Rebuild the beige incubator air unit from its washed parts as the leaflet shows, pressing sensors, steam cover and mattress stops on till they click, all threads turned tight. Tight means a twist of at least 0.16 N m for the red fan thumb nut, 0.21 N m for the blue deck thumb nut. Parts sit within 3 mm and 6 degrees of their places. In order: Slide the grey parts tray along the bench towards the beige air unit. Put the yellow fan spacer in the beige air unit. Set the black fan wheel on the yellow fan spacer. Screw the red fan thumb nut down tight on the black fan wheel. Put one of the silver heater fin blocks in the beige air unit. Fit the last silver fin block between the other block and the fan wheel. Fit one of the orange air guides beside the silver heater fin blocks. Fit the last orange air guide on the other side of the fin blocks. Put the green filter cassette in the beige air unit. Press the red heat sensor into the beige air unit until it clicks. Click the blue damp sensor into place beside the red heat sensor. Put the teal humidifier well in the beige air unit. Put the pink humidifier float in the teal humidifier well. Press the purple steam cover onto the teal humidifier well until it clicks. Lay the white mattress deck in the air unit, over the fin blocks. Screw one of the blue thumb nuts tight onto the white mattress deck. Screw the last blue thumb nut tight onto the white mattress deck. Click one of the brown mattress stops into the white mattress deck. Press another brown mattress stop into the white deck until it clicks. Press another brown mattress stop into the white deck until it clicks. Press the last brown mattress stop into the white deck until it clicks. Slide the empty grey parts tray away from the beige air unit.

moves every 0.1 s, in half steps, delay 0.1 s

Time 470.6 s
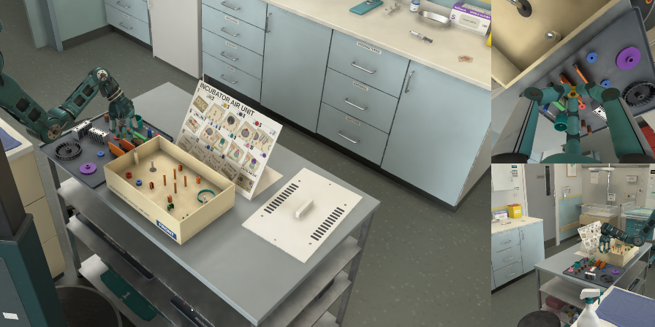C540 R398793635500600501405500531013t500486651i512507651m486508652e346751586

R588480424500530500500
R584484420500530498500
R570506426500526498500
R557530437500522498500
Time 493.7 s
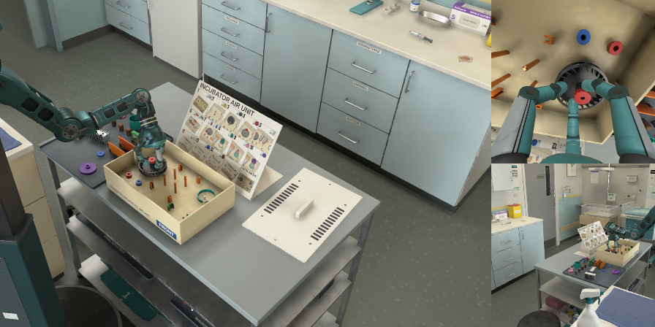C540 R427802606500600500444500583028t500480652i521512653m481511652e363746583

R496500559m495503500
R493498565
R480498534
R461502490t500499500i497498500
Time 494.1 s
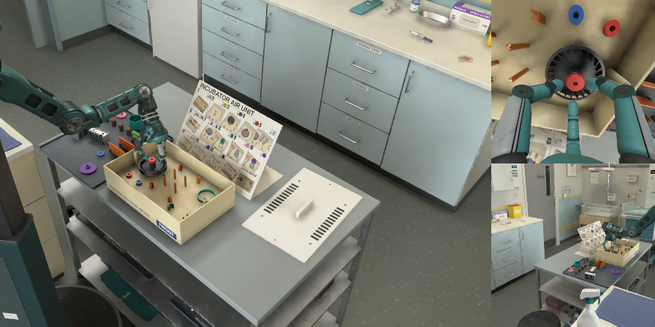C540 R427802616500600500443500582041t500472652i527515652m475514652e366742588

R448502464
R445502456
R480500466t500505499
R525500473
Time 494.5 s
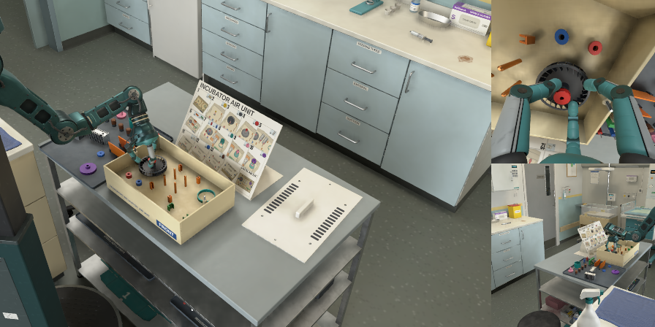C540 R418802609501600500443500582040t500471652i524514652m475514652e357749582

R556502478
R562502477
R538502500m505497499
R510498535
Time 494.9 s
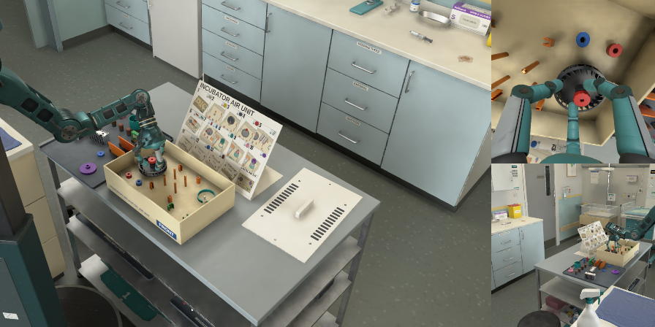C540 R428803607500600500444500583040t500472652i524514652m475515652e364746583

R492498559m501499500
R489496566
R480498534
R465502492
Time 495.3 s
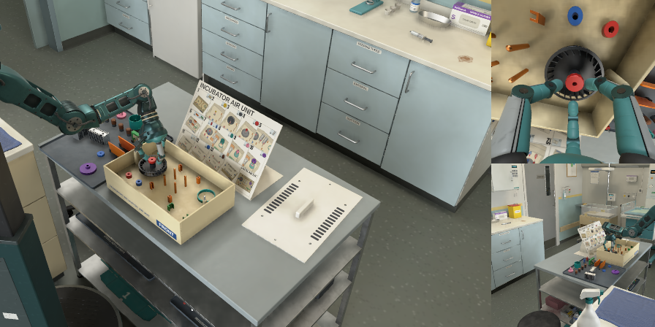C540 R426802616501600500443500582040t500472652i525515653m476514652e366742588

R452504465
R445502456
R478500464
R523498473
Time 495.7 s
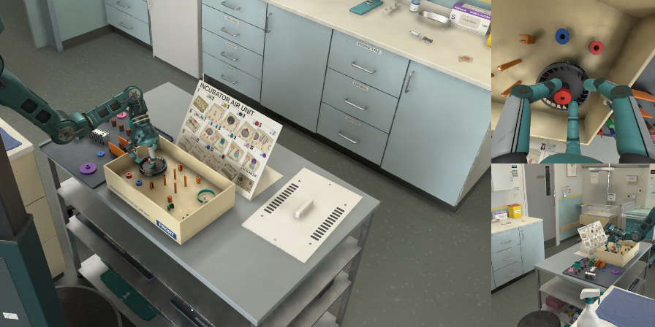C540 R418802610500600500443500582040t500471653i524514653m476514652e358748583

R554502478
R564504477
R542504499
R512498535
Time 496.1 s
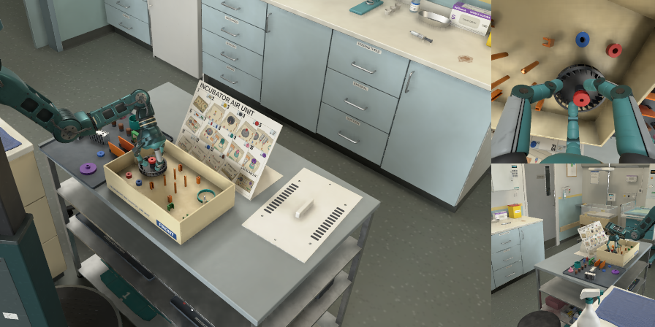C540 R427803606500600500443500582040t500472652i524514653m475515653e363747582

R492496559
R487496568
R478498535i494497498
R463504492
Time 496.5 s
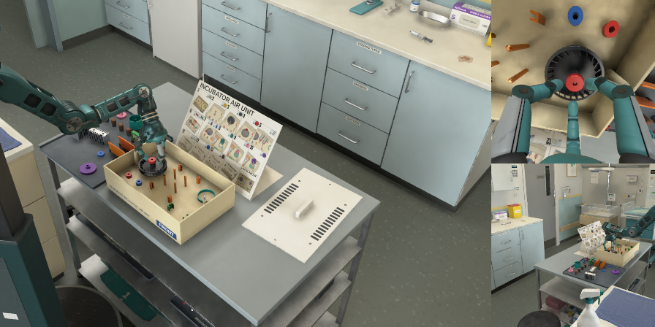C540 R426802616501600500443500582041t500472652i526515653m475514653e366742588

R452504463i499500500
R447502456
R478500464
R523498475
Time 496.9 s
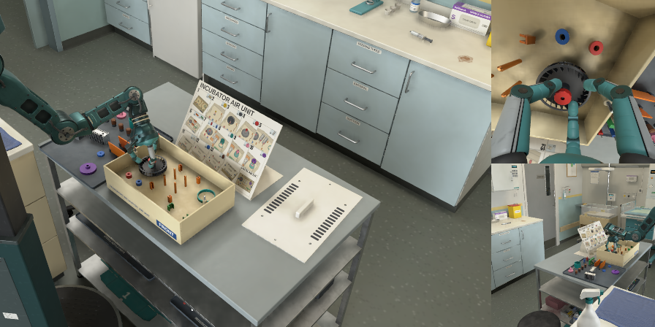C540 R418803610500600500443500582040t500471653i524514652m476514653e358749583

R554502478
R564502477
R540502500
R512498535
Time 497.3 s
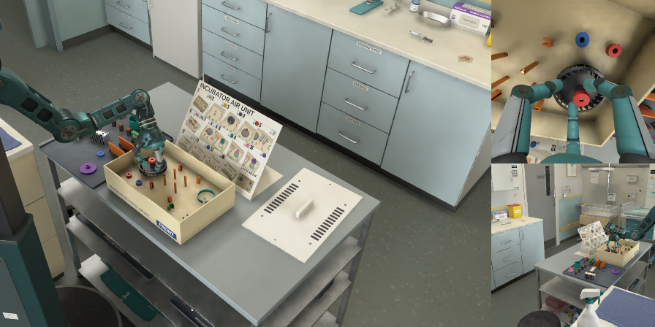C540 R427803606500600500443500582040t500472652i524514653m475515653e362747582

R492498559
R489496566
R480500534i495497498
R463504492
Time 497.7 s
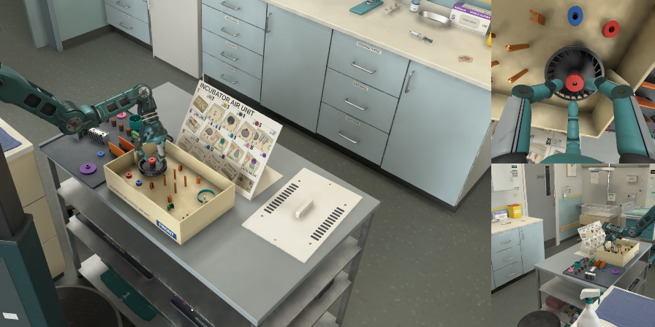C540 R426802616501600500443500582041t500472652i525515653m475514653e366742588

R452502465
R445502456
R478500464i501500501
R523500473
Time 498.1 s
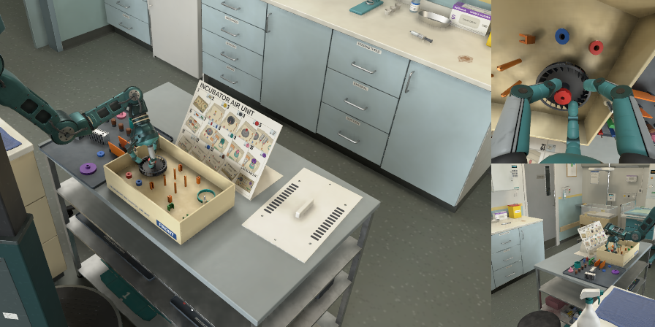C540 R418803610500600500443500582040t500471653i524514652m476514653e358749583

R554502478
R564502477
R542502499
R512498535
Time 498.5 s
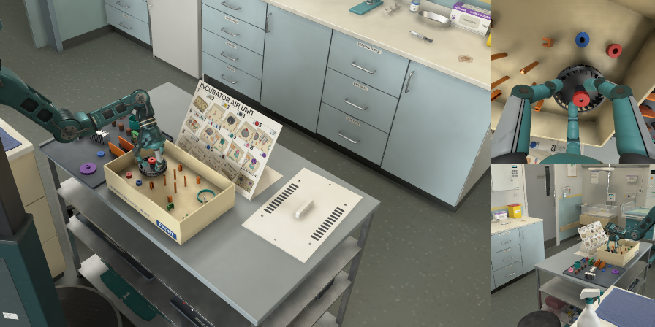C540 R427803606500600500443500582041t500472652i525514653m475515653e362747582

R491498559
R487496566i497498499
R478498535i494497498
R465502492i497498499
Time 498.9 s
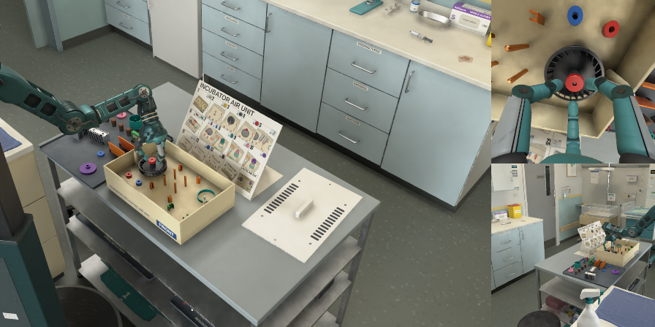C540 R426802616501600500443500582041t500472652i526515653m475514653e366742588

R452504465i499500500
R447504456
R478500464
R523498473
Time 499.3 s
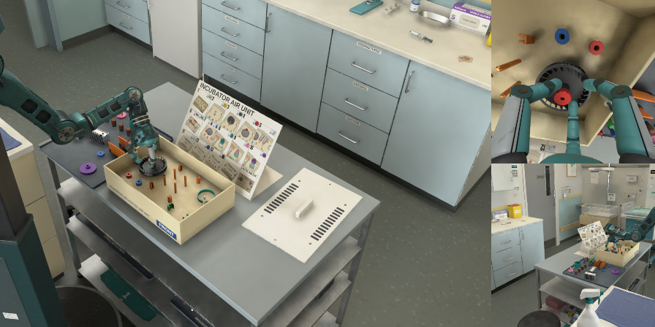C540 R418803610500600500443500582040t500471653i524514653m476514653e358749583

R554500478
R562502477
R540502500
R512500535
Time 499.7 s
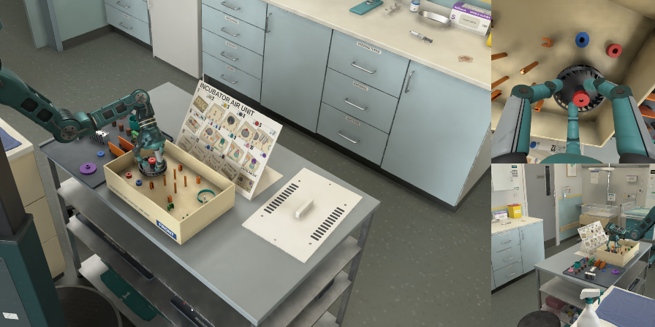C540 R428803607500600500443500582040t500472652i524514653m475514653e364746583

R492498559
R489496566
R480498534i495497498
R467504494
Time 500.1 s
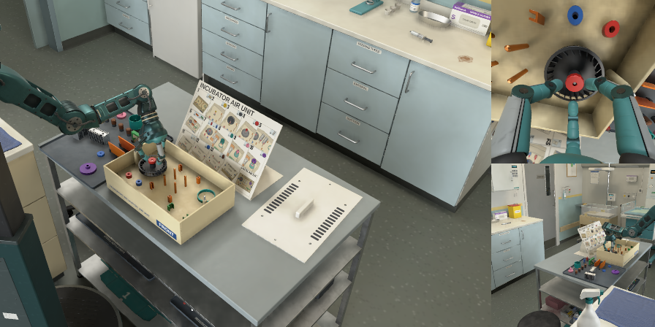C540 R426802616501600500443500582041t500472652i525515653m475514653e366742588

R473502479i499500499
R480502482
hold
Rt500504499
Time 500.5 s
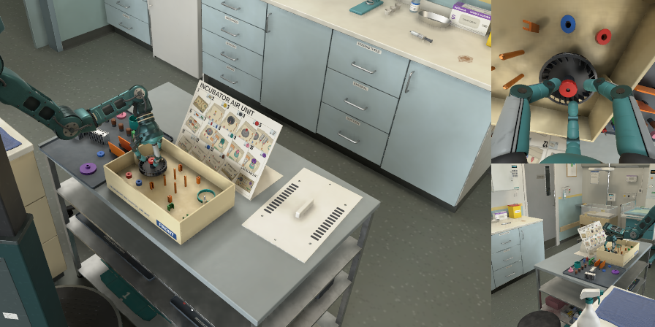C540 R423803613501600500443500582041t500469653i524514652m476514653e361746586

R494502505
R486502498t500506498
R466502482t500507498
R471502471t500508498
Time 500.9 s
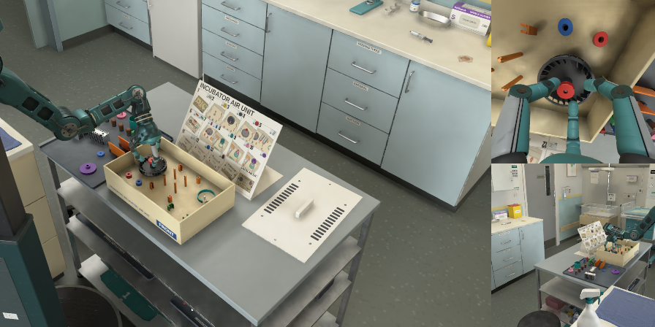C540 R421803613501600500444501583042t500468653i524514652m476514653e361746585

R507500471t500507498
R543498473t500500501
R559500473t500497501
R551502486
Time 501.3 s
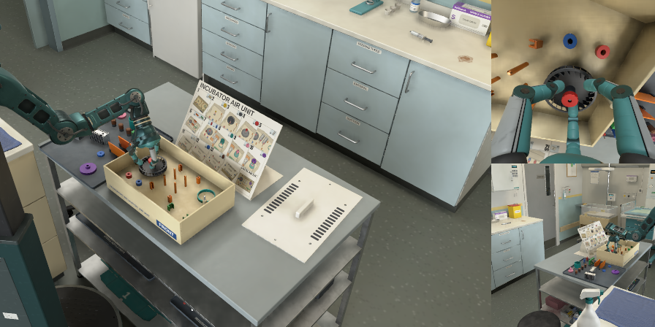C540 R423803608501600500443500582041t500474652i524514652m471517654e360748582

R522502520m505497498
R500498550m501499500
R491496567
R486498552i496498500
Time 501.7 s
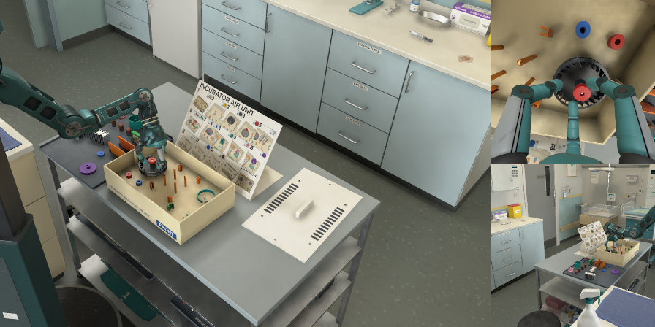C540 R427803611500600500443500582042t500472653i528516653m476514652e365744585

R471502511
R457504475
R445502460
R457502460
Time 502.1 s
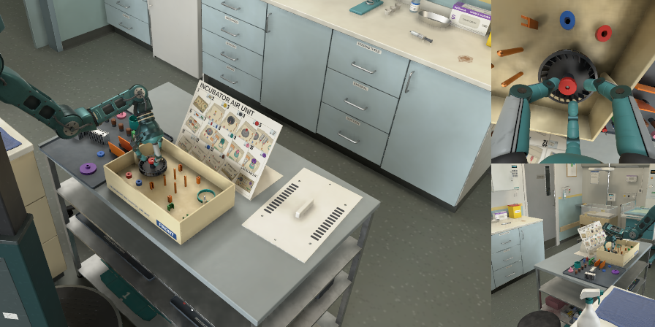C540 R422803613501600500443501582043t500468654i524514653m476514653e362746586

R501498470t500505499
R544500475t500501500
R562502475
R553502486
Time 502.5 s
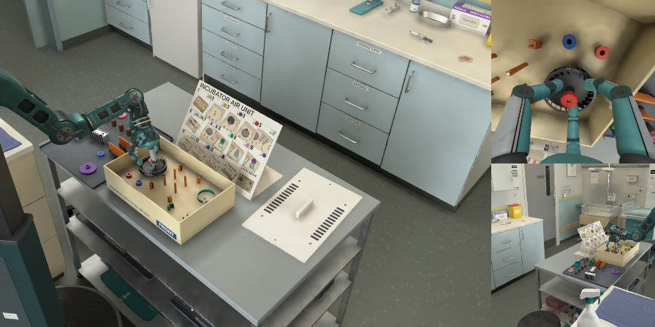C540 R424803607501600500443500582042t500472653i524514653m472516654e361747582

R526500517m505497498
R502498550m502499499
R491498567
R484498554i495497498m499500500
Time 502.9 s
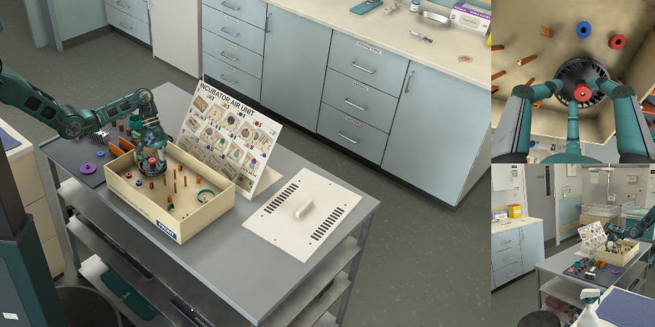C540 R427803611500600500443500582042t500472653i529517654m476514652e365744585

R471500511
R457504475i499499499
R445502458
R457502458
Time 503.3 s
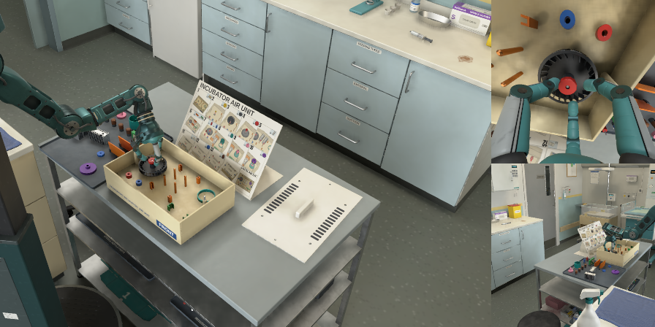C540 R422803613501600500443501582042t500467654i524514652m476514652e362746586

R501498470t500505498
R542500477t500501499
R562502477
R555502486
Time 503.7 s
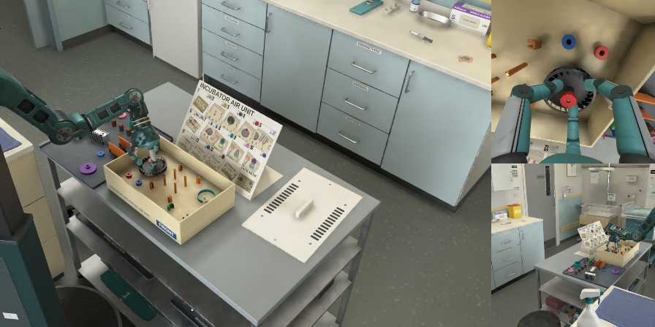C540 R422803608501600500443500582042t500472652i524514652m471516653e359748582

R526500517m505497499
R501498548m502499500
R491496567
R484498554m499500500
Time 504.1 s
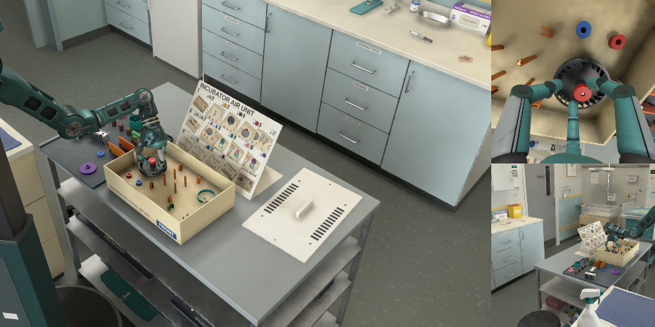C540 R427803611500600500443500582043t500472652i529517653m476514652e365744585

R469500513i495497499
R457504475i499499500
R445502458t500501500
R462500466t500505499
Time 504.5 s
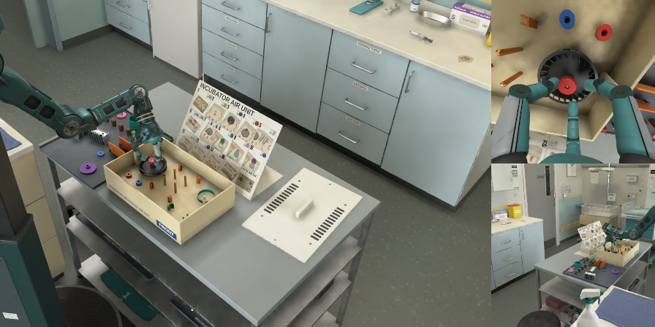C540 R422803613501600500443501582043t500467653i524514652m476514652e362746586

R509494487t500505499
R541494504500486500500t500501500
R533500508500462502500
R516504502500442502500
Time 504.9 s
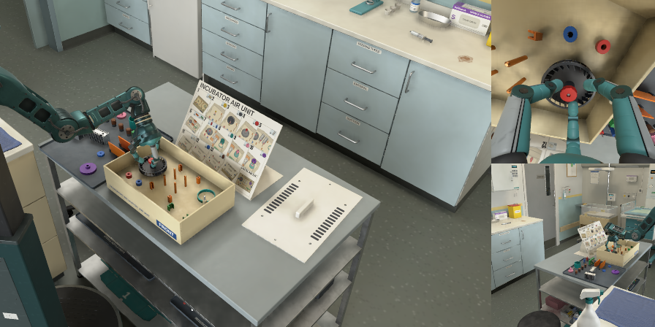C540 R423802611500600500438500578039t500472652i524514652m475514652e361747583

R502500498500434500500
R495496494500446498500
R494496497500472498500
hold
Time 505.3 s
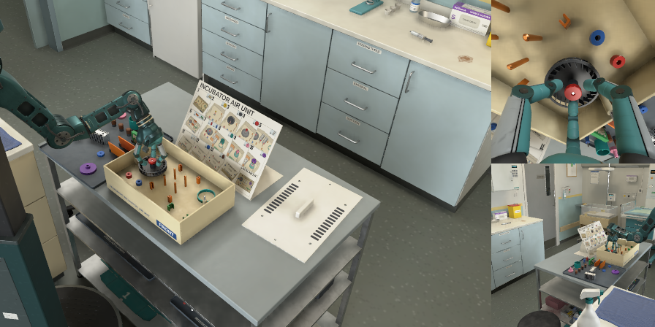C540 R424802610500600500412500548040t500472653i524514652m475514652e357750580

hold
hold
hold
R498500498t500503500i498499500m502499500
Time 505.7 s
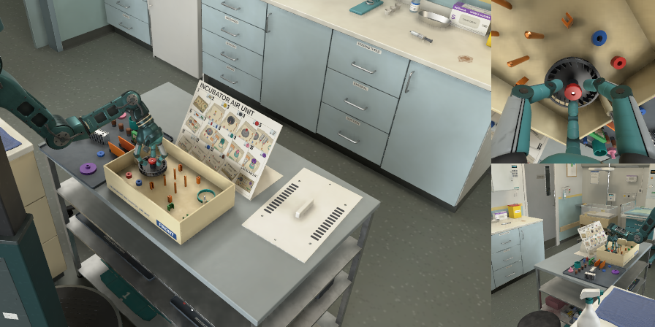C540 R424803611500600500412500548040t500472653i524514652m475514652e356751579

Rt500505500i496498500m504498500
R498502500t500505500
R500502502t500505500i496498500m504498500
Rt500505500i496498500m504498500
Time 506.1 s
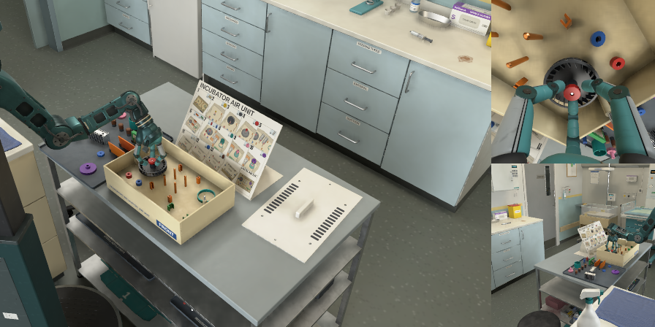C540 R423803611500600500412500548032t500477652i521512652m479512652e356751579

Rt500505500i496498500m504498500
Rt500499500i496498500m504498500
R498500500500506500500t500499500i496497500m504498500
R498500500500538500500t500510496i490494495m510494495
